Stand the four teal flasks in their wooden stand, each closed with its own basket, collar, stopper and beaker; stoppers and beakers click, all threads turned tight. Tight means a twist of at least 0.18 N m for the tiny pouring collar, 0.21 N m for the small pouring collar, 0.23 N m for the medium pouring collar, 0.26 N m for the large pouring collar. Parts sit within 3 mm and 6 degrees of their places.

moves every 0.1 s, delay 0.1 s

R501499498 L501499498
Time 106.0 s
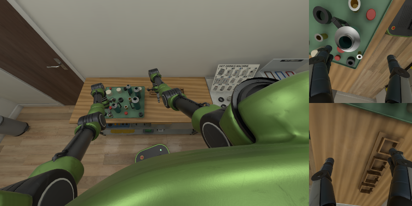C563 R505716383500600500468500595126t500425646i512574647m488574647e526630323 L400716348500600500532500405126t500575645i512426647m488426647e421630287 E480562

E509499
E533497
E566494
E600491
E623489
E633489
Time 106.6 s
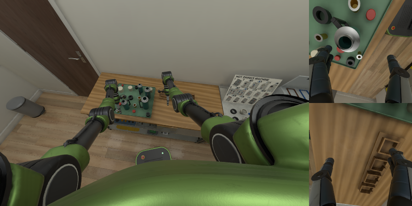C561 R547716375500600500495500600126t500425646i512574647m488574647e550630311 L437716370500600500505500400126t500575645i512426647m488426647e440630306 E496560

E626489
E604491
E569494
hold
hold
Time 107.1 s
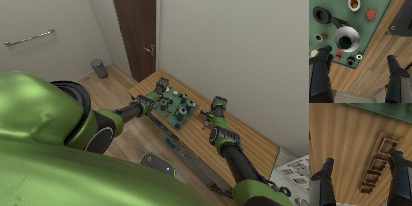C559 R614717329500600500547500588126t500425646i512574647m488574647e584631273 L517717381500600500452500412126t500575645i512426647m488426647e486631325 E528558

hold
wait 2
R499498499 L499498499
Rt500501500i500499500m500499500 Lt500498500i500502500m500502500
R501501499504500498500t500510500i500490500m500490500 L506494501501504499500t500490500i500510500m500510500
R504504499509501495500t500512500i500488500m500488500 L515490504501509497500t500488500i500512500m500512500
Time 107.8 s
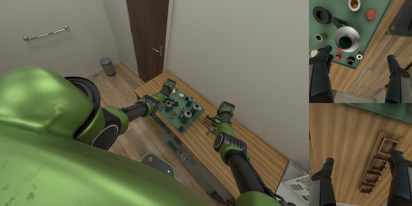C558 R619717323500600500552500585126t500425646i512574647m488574647e586631268 L525717380500600500448500415126t500575646i512426647m488426647e491631325 E531558

R506503496516502490500t500511500i500489500m500489500 L528482507502517495500t500489500i500511500m500511500
R507498493521502487500t500510499i500490499m500490499 L537477508503523493500t500489500i500510500m500510500
R505489487524502485500t500511500i500489500m500489500 L545472506504528492500t500493501i500505501m500505501
R501476480525502484500t500511500i500489500m500489500 L549470503504531492500t500499500i500501500m500501500
R497466474525503484500t500512500i500488500m500488500 L551469501504534492500t500496500i500503500m500503500
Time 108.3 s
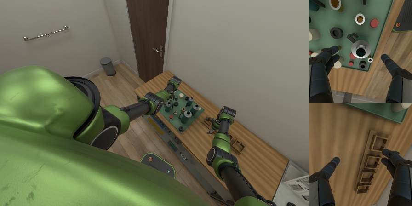C558 R622717322514596522552474581097t500442646i512556647m488556647e576646251 L537710383508600502428507431099t500558646i512442647m488442647e497626326 E531558

R492454469525503484500t500511500i500489500m500489500 L555469495504539492500t500502499i500498499m500498499
R488444464525503484500t500511500i500489500m500489500 L558468489504545493500t500496500i500502500m500502500
R485437461523502485500t500505500i500496500m500496500 L558469481504549494500t500482500i500514501m500514501
R483434460521502486500t500501500 L554471475505551496500t500499500i500501500m500501500
R482433461519502487500t500505499i500496499m500496499 L546477468505551498500i500500499m500500499
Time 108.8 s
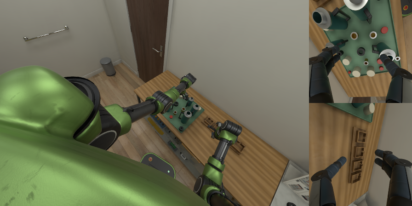C558 R618694308539574555542433560067t500458646i512541647m488541647e554658215 L564696380520598497402520492083t500549646i512449648m488449648e511621321 E531558

R481434462517502488500t500517497i500487498m500487498 L539481464505552501500
R481437464515501489500t500502500i500498500m500498500 L529485460506551503500
R482442468513501490500 L520488458507551506500i500499500m500499500
R485452473511501492500 L508491457508547507500
R488462479508501494500 L500492460508542508500
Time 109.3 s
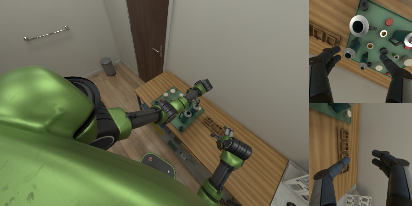C558 R611669295550553568532415543056t500464645i512537646m488537646e542657199 L578689366514599492421516559094t500556646i512445646m488445646e514627310 E531558

R492476487505501496500 L493494466508534507500
R495488494 L491496473507526506500
L492498483504516504500
L495499492502508503500
hold
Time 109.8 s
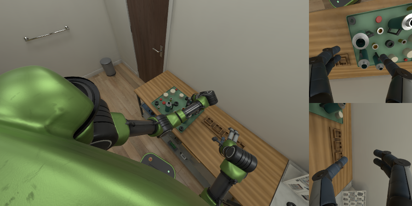C558 R609658289553545571527411536062t500460646i512539647m488539647e537655194 L577687352501600500459501591094t500556646i512445647m488445647e507639296 E531558

hold
hold
hold
hold
R498498499 L498499499
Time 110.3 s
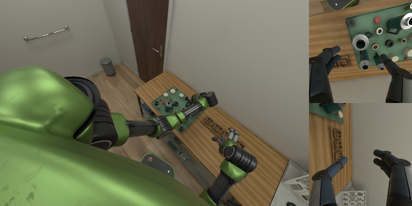C558 R608658289553545571527411536062t500460646i512539647m488539647e537655193 L576687352500600500460500592094t500556646i512445647m488445647e507639296 E531558

R497498499 L497499498
hold
L498499499
hold
hold
L498508499
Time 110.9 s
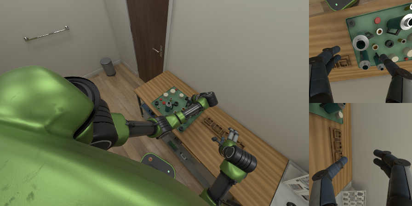C558 R608658289553545571527411536062t500460646i512539647m488539647e537655193 L576686351500600500460500592094t500556646i512445647m488445647e507640296 E531558

L498517499
L497528499
L496532499
L496529499500500499500
L497521499
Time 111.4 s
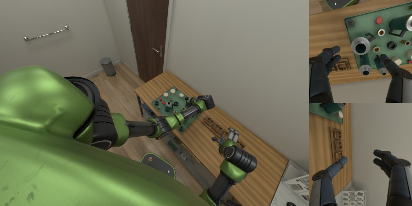C558 R608658289553545571527411536062t500460646i512539647m488539647e537655193 L575697351500600500460500592094t500556646i512445647m488445647e506641295 E531558

L498511499
hold
L499501499
hold
hold
hold
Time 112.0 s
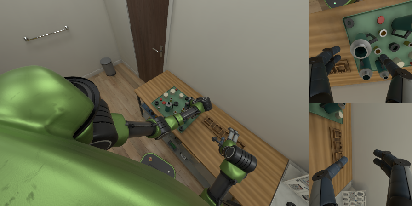C558 R608658289553545571527411536062t500460646i512539647m488539647e537655193 L575701351500600500460500592094t500556646i512445647m488445647e505641295 E531558

hold
L499503501t500496500i500505500m500505500
L500507502
L500515501t500496500i500505500m500505500
L500520500t500496500i500505500m500505500
L499523499t500496500i500505500m500505500
L499522500t500496500i500505500m500505500
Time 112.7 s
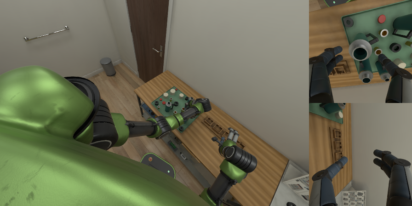C558 R608658289553545571527411536062t500460646i512539647m488539647e537655193 L576706352500600500460500592084t500551646i512451647m488451647e507640296 E531558

L499517500t500496500i500505500m500505500
L498512500t500496500i500505500m500505500
Lt500496500i500505500m500505500
Lt500496500i500505500m500505500
L499500499t500495500i500505500m500505500
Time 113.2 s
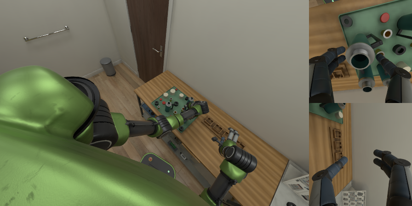C558 R608658289553545571527411536062t500460646i512539647m488539647e537655193 L576712352500600500460500592072t500546646i512457647m488457647e507639296 E531558

Lt500495500i500505500m500505500
Lt500495500i500505500m500505500
Lt500495500i500505500m500505500
Lt500495500i500501500m500505500
Lt500500499i500499500m500501500
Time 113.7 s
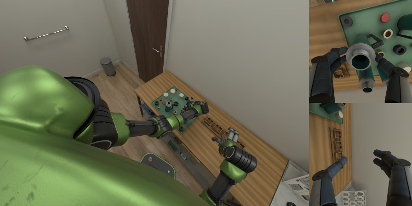C558 R608658289553545571527411536062t500460646i512539647m488539647e537655193 L576713352500600500460500592060t500540646i512462647m488464647e507639296 E531558

Lt500492498i500506499m500506499
L498498500t500484497i500514498m500512498
L499492500t500477495i500519497m500518497
L498485499m500518496
L496475497t500477495i500519496m500519496
L492467494
L486464490
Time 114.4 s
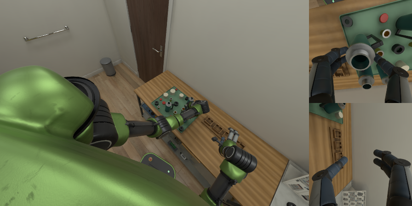C558 R608658289553545571527411536062t500460646i512539647m488539647e537655193 L575709351500600500460500592056t500537645i512464647m488465646e506640295 E531558

L481465486
L479472486
L482478488
L489487492
L495493496
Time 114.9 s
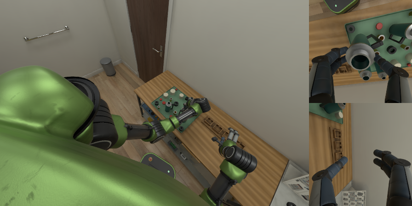C558 R608658289553545571527411536062t500460646i512539647m488539647e537655193 L568695347501600500460500592056t500537645i512464646m488465646e498646291 E531558

hold
hold
hold
hold
B500501496
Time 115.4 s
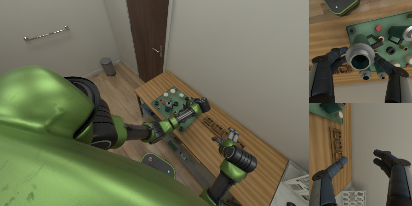C558 R608658289553545571527411536062t500460646i512539647m488539647e537655193 L567694346500600500460500592056t500537645i512464646m488465646e497646291 E531558

B501502488
B502504479
B502506470
L499499500 B502508461
B503509453
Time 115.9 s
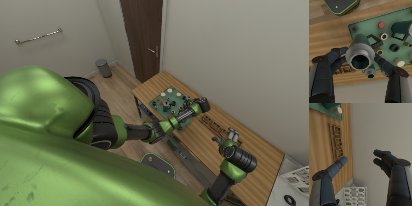C558 R608658289553545571527411536062t500460646i512539647m488539647e536655193 L567694346500600500460500592056t500537645i512464646m488465646e498646291 E531558

B504511447
B505512440
B505513434
B506514428
B506515424
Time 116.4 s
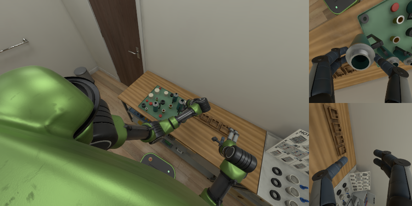C558 R608658289553545571527411536062t500460646i512539647m488539647e537655193 L568694346500600500460500592056t500537645i512464646m488465646e498646291 E531558

B506516420
B506516417
B507517415
B507517415
B507517415
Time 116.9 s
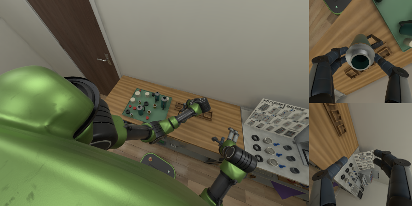C558 R608658289553545571527411536062t500460646i512539647m488539647e537655193 L567694346500600500460500592056t500537645i512464646m488465646e498646291 E531558

B507516416
B507516419
B506515422
B506515425
B505514430
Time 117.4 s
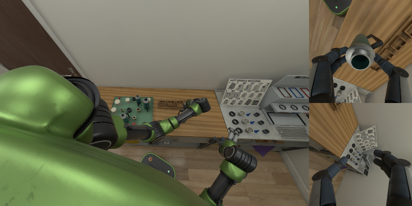C558 R608658289553545571527411536062t500460646i512539647m488539647e537655193 L567694346500600500460500592056t500537645i512464646m488465646e498646290 E531558

B505513436
B504511443
B504510449
B503508457
B503507465
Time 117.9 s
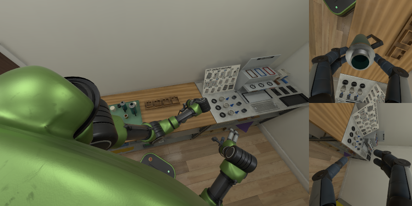C558 R608658289553545571527411536062t500460646i512539647m488539647e536655193 L568694346500600500460500592056t500537645i512464646m488465646e498646291 E531558

B502505474
B501504482
B500502491
hold
hold
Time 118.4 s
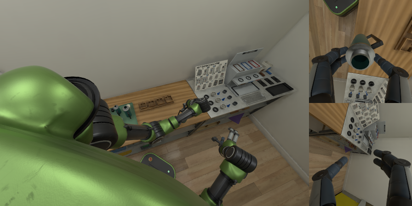C558 R608658289553545571527411536062t500460646i512539647m488539647e537655193 L567694346500600500460500592056t500537645i512464646m488465646e498646290 E531558

hold
hold
hold
hold
hold
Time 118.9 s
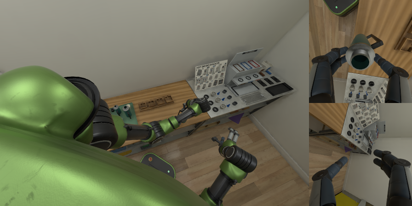C558 R608658289553545571527411536062t500460646i512539647m488539647e537655193 L567694346500600500460500592056t500537645i512464646m488465646e497646291 E531558

hold
L498498500
L496495505500502500500
L494492512500504500500
L489489525500507500500
L484487538500510500500
L479484552500515500500
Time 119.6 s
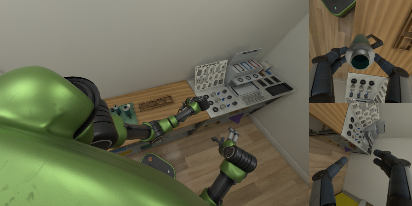C558 R608658289553545571527411536062t500460646i512539647m488539647e537655193 L565692352500600499465501594056t500537645i512464646m488465646e496646293 E531558

L475483563501518500500
L472482569501520499500
L471482572501520499500
L471482572501521500500
L471483572501522500500
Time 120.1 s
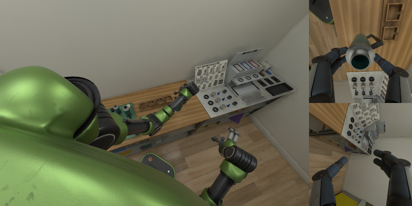C558 R608658289553545571527411536062t500460646i512539647m488539647e537655193 L556686377500600499489501599056t500537645i512464646m488465646e494644303 E531558

L471485571501522500500
L472488569501522499500
L476494560501520499500
L481501547501517499500
L488507528
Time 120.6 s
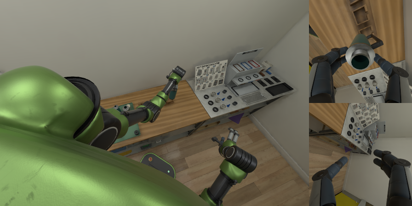C558 R608658289553545571527411536062t500460646i512539647m488539647e537655192 L545681407500600499522501598056t500537645i512464646m488465646e492636320 E531558

L494510512501505500500
L499508501
L500504498
L500501498
hold
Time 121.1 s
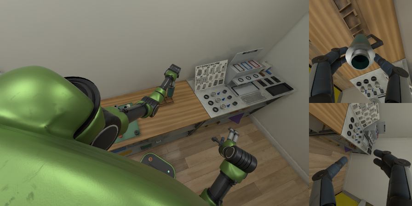C558 R608658289553545571527411536062t500460646i512539647m488539647e537655192 L542685415500600500531500595056t500537645i512464646m488465646e491633324 E531558

hold
hold
hold
hold
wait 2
L500498498
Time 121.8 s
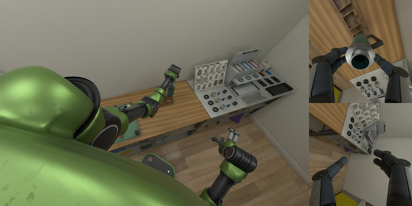C558 R608658289553545571527411536062t500460646i512539647m488539647e537655192 L542685415500600500531500595056t500537645i512464646m488465646e491633324 E531558

L501498498
hold
hold
hold
L499500498
L498504498
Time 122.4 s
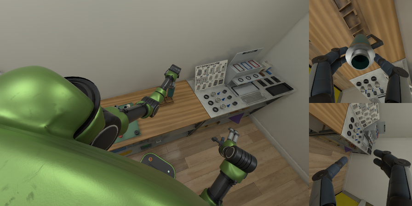C558 R608658289553545571527411536062t500460646i512539647m488539647e537655192 L543685415500600500531500595056t500537645i512464646m488465646e491633324 E531558

L498514498
L498523498
L499529498
L499529499
L499522499
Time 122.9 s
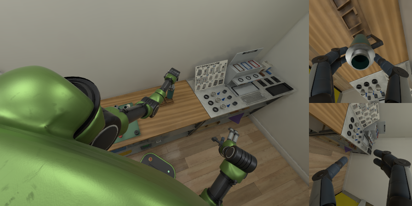C558 R608658289553545571527411536062t500460646i512539647m488539647e537655192 L542695414500600500531500595056t500537645i512464646m488465646e491633324 E531558

L499515499
L499507499
L499503499t500478496i500519496m500519495
hold
hold
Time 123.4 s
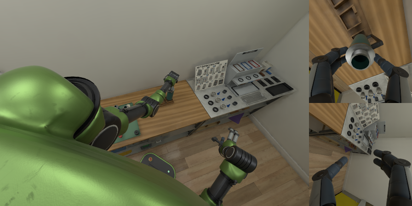C558 R608658289553545571527411536062t500460646i512539647m488539647e537655192 L542700414500600500531500595056t500537645i512464646m488465646e491632324 E531558

hold
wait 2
L499500499
L498502499
L498503499500499500500
L498502499
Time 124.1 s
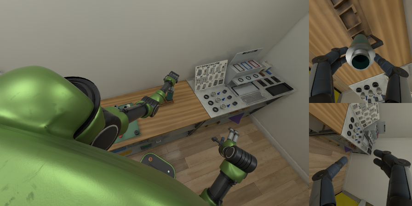C558 R608658289553545571527411536062t500460646i512539647m488539647e537655192 L542700414500600500531500595056t500538645i512465646m488466646e491632325 E531558

L499503499
L499504498
L500506498
L500506499
L500507499
